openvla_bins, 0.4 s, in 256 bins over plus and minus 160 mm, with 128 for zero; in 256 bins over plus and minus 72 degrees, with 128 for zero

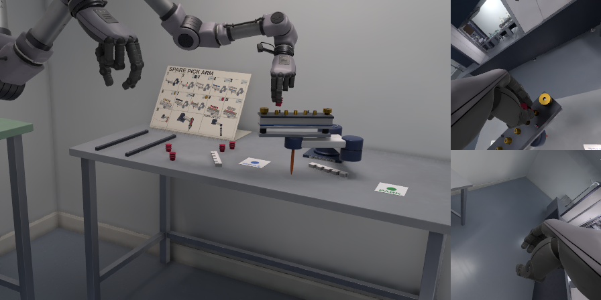R -204 -134 987, -3 96 28, 89 15 -44, 32, tips 15 23 124, 23 71 125, 5 71 125, -11 40 66, -27 37 59. L 162 -168 1650, -4 96 28, 12 -28 95, 10, tips 14 -32 124, 21 -52 124, 5 -62 125, -12 -43 56, -28 -40 51. Base. Camera 564, 3 -96 -28

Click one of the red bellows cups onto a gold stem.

128 128 128 128 128 128 86 128 128 128 128 128 128 128 128 128 128 128 128 128 128 128 128 139 131 128 128 128 1 128 128 128 128 128 128 128 128 128 128 128 128 128 128 128 128 128 128
